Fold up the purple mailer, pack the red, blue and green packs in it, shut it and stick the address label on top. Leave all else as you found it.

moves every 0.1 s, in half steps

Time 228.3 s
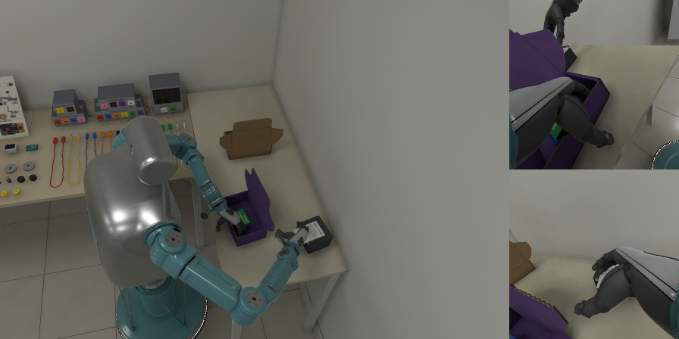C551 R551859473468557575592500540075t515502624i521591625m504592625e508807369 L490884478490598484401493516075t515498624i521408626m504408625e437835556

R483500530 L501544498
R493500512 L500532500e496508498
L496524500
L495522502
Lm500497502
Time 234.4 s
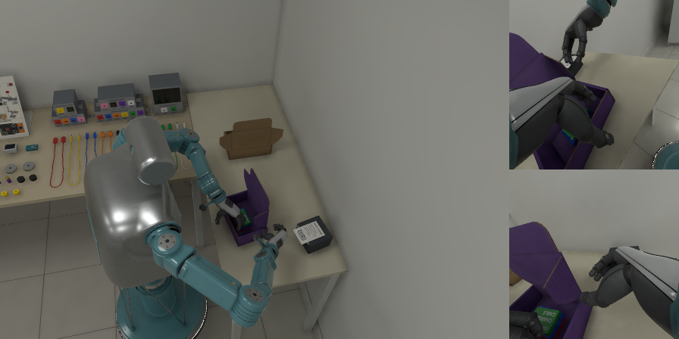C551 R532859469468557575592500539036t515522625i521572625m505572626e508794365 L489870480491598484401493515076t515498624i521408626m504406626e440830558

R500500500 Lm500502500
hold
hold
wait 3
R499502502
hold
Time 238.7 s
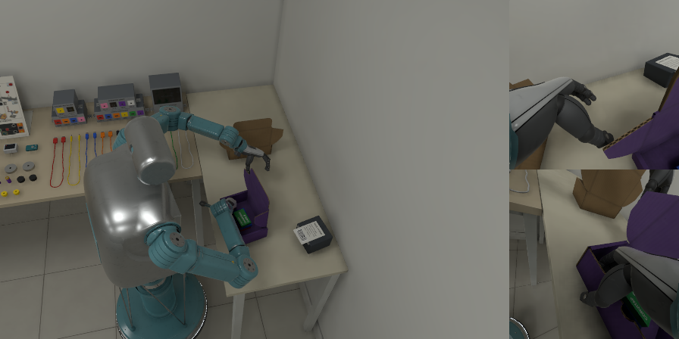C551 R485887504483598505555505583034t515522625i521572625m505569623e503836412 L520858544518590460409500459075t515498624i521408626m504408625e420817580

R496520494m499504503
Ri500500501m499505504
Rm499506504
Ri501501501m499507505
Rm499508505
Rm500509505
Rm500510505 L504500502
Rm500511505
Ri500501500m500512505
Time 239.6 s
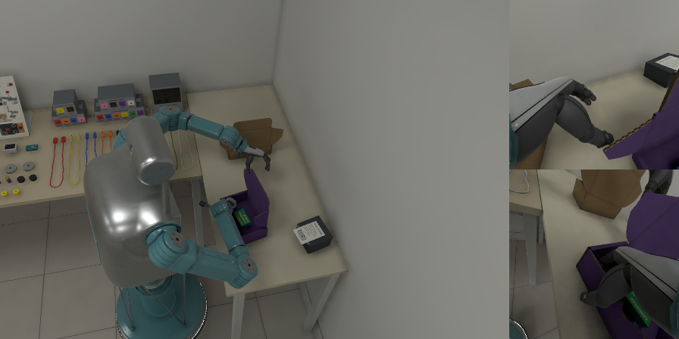C551 R485887504483598506555505583033t515522625i522571626m504568623e503837411 L520858544518590460409500459075t515498624i521408626m504408625e420817580

hold
Rm499513506
Rm499514506 L497500501t500498500i500502500m500502500
Rm499515506 L477502492t500495500i500504500m500505500
L454502480i500504500
Rm500516506 L443502471496500498500t500495500i500504500m500505500
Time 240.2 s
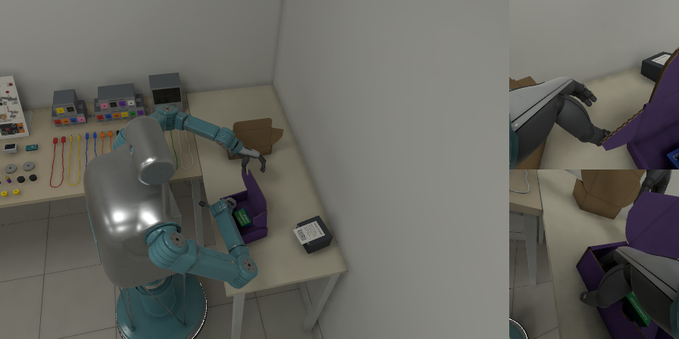C551 R485887504483598506555505583034t515522625i522572626m504569624e503837411 L515858543518590460409500459067t515494624i521411625m504412626e417817581

Rm500517506 L448500469494502499500t500496500i500504500m500505500
L457502468488502497500t500496500i500504500m500505500
Rm500518507 L465504465485500495500t501496500i500505500m500505500
Rm500519507 L475504461478500490500t501497500i500505500m500505500
Rm500520506 L485504459471500487500t501497500i500505500m500505500
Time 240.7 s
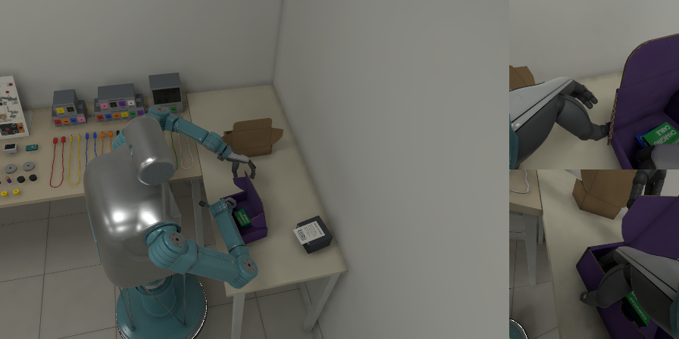C551 R485887504484598506555505583034t515522625i522572626m504569625e503836411 L505858533522584451409500459049t514483624i521418625m504419626e407820582

L495504461469500486500t501498500i500505500m500505500
Rm500521506 L503504464471500487500t502498501i500505500m500505500
Rm499522505 L509504469474500489500t502498501i500505500m500505500e495518491
L513506475476500490500t502498501i500505500m500506500
Rm499523505 L515504480483500493500t502496500i500505500m500506500
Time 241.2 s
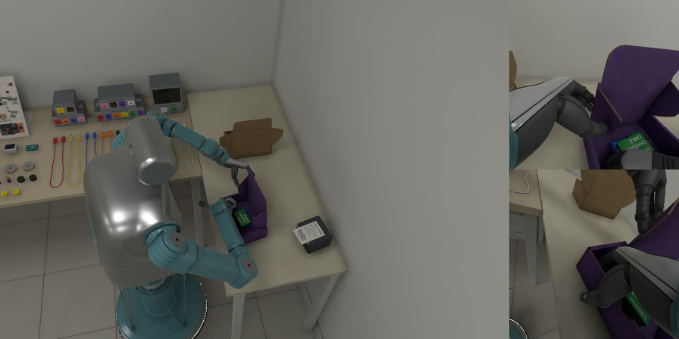C551 R484887504484599506556504583034t515522625i522572626m504569625e503836411 L505858524530567432409500460037t514478625i521425626m504427626e404825580

L517504481489500495500t501495500i500505500m500506500
Rm500523505 L516502483493500497500t501495500i500505500m500500499
Rm500524505 L515502487494500499500t501500500i500506500
L513502490494500498500i500506500m500498500
Rm500525505 L514504493t502497499i500502499m500501500
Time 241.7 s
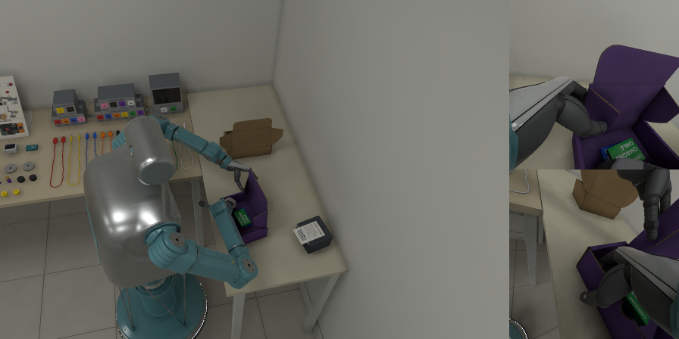C551 R484887504484599506556505583034t515522625i522572626m504570625e503836411 L509858519532560427408500460030t514476625i521433626m504428625e406829578

L514504493496498498500t503487497i500505498m500504499
Rm500525504 L514502493t503479494i500508497m500507498
Rm500526504 L511502494498500499500t502480494i500511497m500506498
L512502497498500499500t501492498i500507499m500502500
L510502498t499504502i500503500
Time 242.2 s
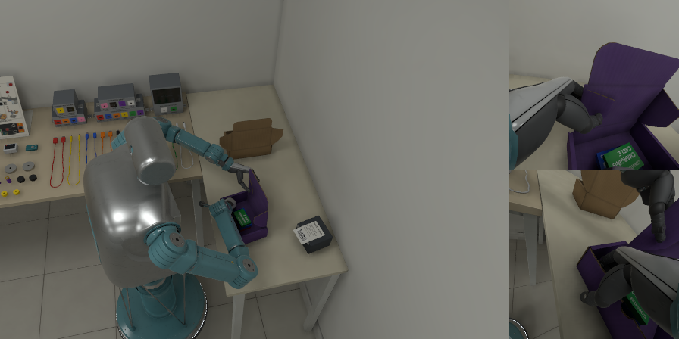C551 R484887504484599505556505583035t515522625i522572626m504571625e503837411 L511859518533559426409500459006t516459620i521440623m504435623e408831576

Rm500526505 L510500498498500499500t499504502i500502500m500500501
L508502497t500500501i500503499m500501500
L506502501498500499500t500499500i501500500m500500501
R499524497m500527505 Lt501497499i500501500m500502500
Li500501500
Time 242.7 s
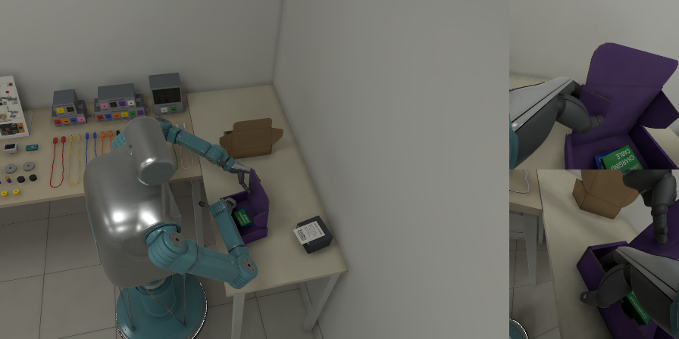C551 R484887504484599505556505583035t515522625i522572626m504571625e503837411 L513858517533557425409501459010t515463622i521440624m504436625e409831576

Li500502500
Rm500527504 Lt500498500
hold
Lt500497500i500503499m500501500
hold
Lm500501500
Lt500497499i499503499m500501500
hold
Lm500501500
Li500504499
hold
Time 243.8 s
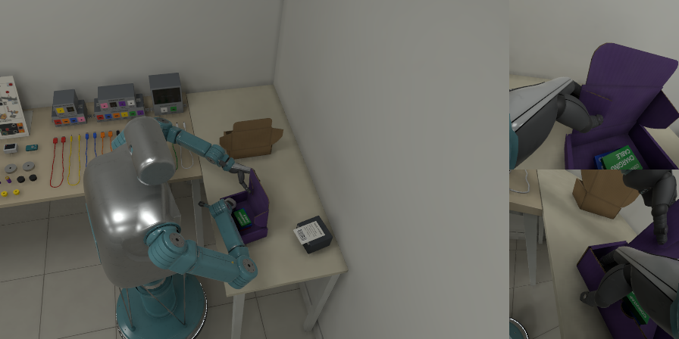C551 R484887504484599505556505583035t515522625i522572626m504572625e503837411 L513858517534557425409501459007t514462623i521441624m504439624e409831576

L503504503
Rm500526505
hold
Lt500496499
hold
Rm500525505
Rt500501500i500498500m500510504 L501504503t500498500i500502500
L498504504501500503500t500500499i500501500
L495504507t500501500i500499500m500499500
L492502508502500501500t500502500i500499500m500498500
L490500509502500501500t500502500i500498499m500497500
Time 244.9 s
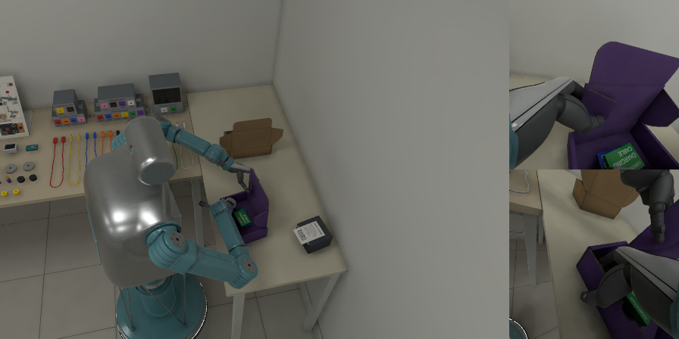C551 R485887504484598506556505583032t515523625i522570626m504569624e503837411 L512859518533558426409500459010t515464623i521439625m504438624e408831576

Rm499513506 L491500511504500502500t500502500i500498499m500497500
L491500516506500502500t500511500i500492499m500491500
L489500519507500503500t501519500i500484500m500486500
L487500520509500504500t501527500i499476500m500484501
Rm500514506 L489500521509500504500t501531499i500479501m500482501
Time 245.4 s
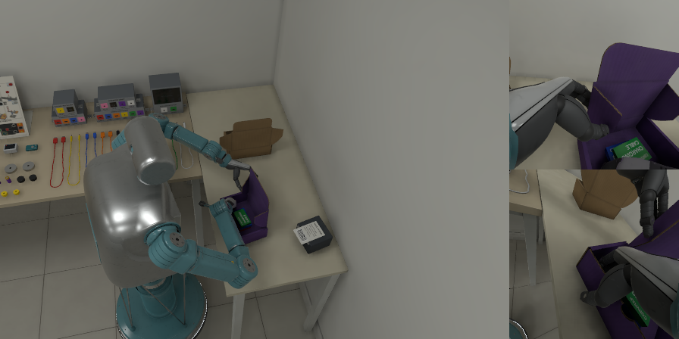C551 R485887504484598506555504583032t515523625i522570626m504569624e503837411 L508859522532564430409500459053t515487624i521418625m504421625e406828579

Rm500515506 L490498522511500505500t501522500i500483501m500482501
L490498522515502506500t500514500i500487501m500481500
L490500522518502510500t500510500i500488500m500481500
Rm500516506 L490500522518500510500t500508499i500492499
R497510492496500505500 L490498522520500509500i500493499
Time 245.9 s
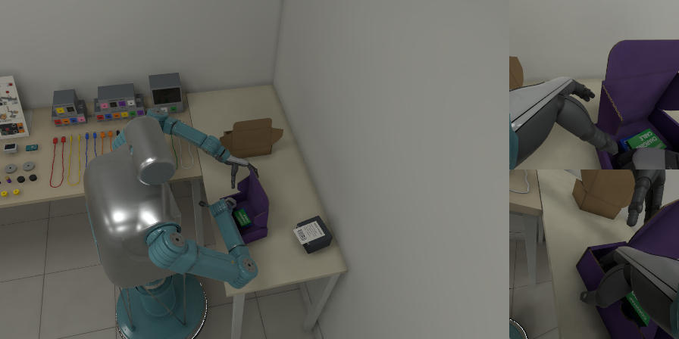C551 R485887504484599506555504583032t515523625i522570626m504569625e503836411 L505859528527574438409500460096t515510624i521399625m504395626e405823581

R499478493m500517506 L492498523520500509500
R501448494 L492498523520500509500
R503424497m500505500 L490498522522500510500t500501500e509478508
R503416497502504501500m500490496 L491502516520504509500
R508414497506508501500m500487495e522466501 L498510510513514506500
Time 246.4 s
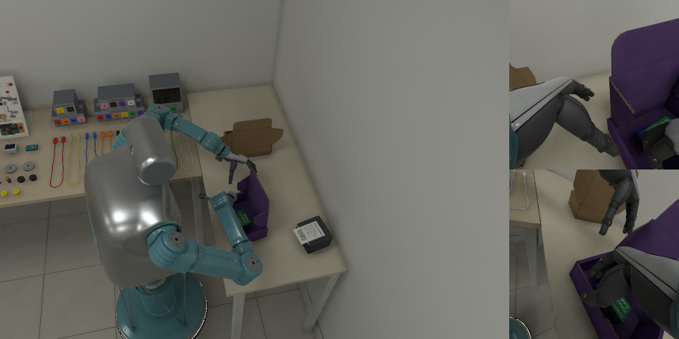C551 R485871503482598506557505582037t515523625i522570626m504578628e507832412 L503859534520586454408500461096t515513623i521394624m504393626e406819583

R512410498515514500500m500489497e518470493 L503518503507524503500
R519404502527524499500m500495498 L508522497506530502500
R523400501534530497500 L509524493504532502500
R525400502536532498500 L509524493502534501500
R526402505536532498500 L509524495500534500500
